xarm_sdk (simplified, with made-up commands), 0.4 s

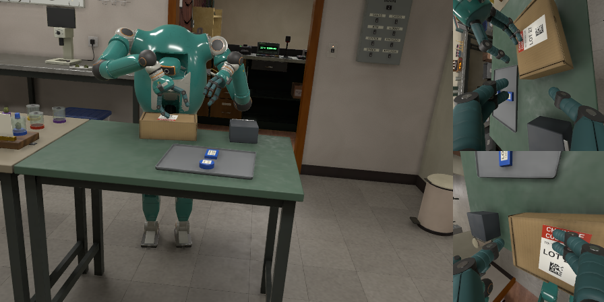R 545 29 947, 5 52 -85, -2 -85 -52, 78, tips 0 -48 145, 12 47 147, -12 47 146. L 470 169 986, 52 -51 -68, -70 21 -68, 65, tips 0 42 146, 12 -40 147, -12 -40 147. Base. Camera 2216 6 1334, -94 14 -32, 12 99 7
right.set_servo_cartesian([545.0, 28.6, 947.4, -148.4, -1.8, -2.3])
right.set_gripper_position(526)
right.move_thumb(0.0, -48.2, 145.4)
right.move_index(11.5, 46.9, 146.6)
right.move_middle(-11.5, 46.9, 146.3)
left.set_servo_cartesian([470.1, 169.4, 986.2, -135.0, -14.5, -120.6])
left.set_gripper_position(437)
left.move_thumb(0.0, 41.7, 145.6)
left.move_index(11.5, -40.2, 147.0)
left.move_middle(-11.5, -40.2, 146.9)
base.move(0.0, 0.0, 0.0)

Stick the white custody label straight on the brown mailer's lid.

right.set_servo_cartesian([540.1, 41.6, 946.6, -148.4, -1.8, -2.4])
right.set_gripper_position(524)
right.move_thumb(0.0, -48.1, 144.6)
right.move_index(11.5, 47.0, 146.6)
right.move_middle(-11.5, 46.5, 146.3)
left.set_servo_cartesian([471.1, 174.8, 987.8, -135.4, -14.6, -121.9])
left.set_gripper_position(474)
left.move_thumb(0.0, 44.2, 145.3)
left.move_index(11.5, -43.5, 146.8)
left.move_middle(-11.5, -43.4, 146.7)
base.move(0.0, 0.1, 0.0)
